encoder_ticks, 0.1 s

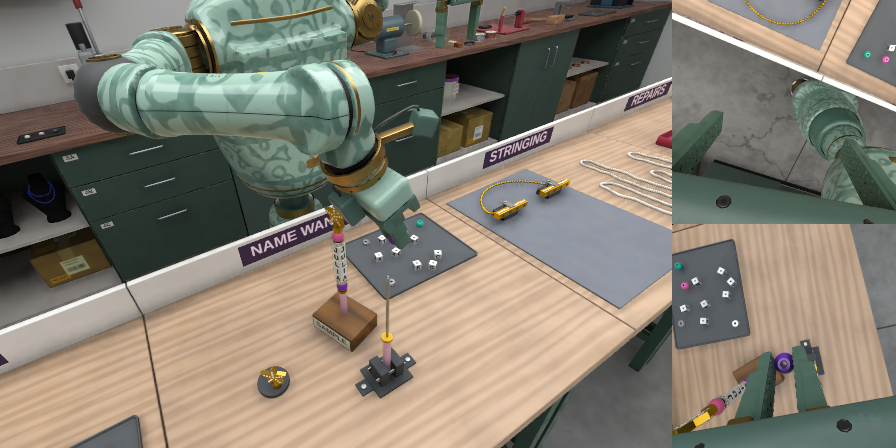R joints 99 36 -92 68 -94 90 -78, 596 -186 266, 6 42 -91, 99 -15 -1, 18. L joints 22 133 0 130 162 -93 56, 282 350 395, 0 0 -100, 0 -100 0, 110. Torso joints 372. Base. Camera 858 -472 564, -65 48 -59, 63 78 -7
3175,2455,999,2817,979,3069,1157,18,2298,3566,2043,3532,3890,995,2689,110,372,0,0,2048

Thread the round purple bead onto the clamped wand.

3184,2448,987,2722,990,3112,1054,14,2298,3566,2042,3532,3889,995,2689,110,372,0,0,2048
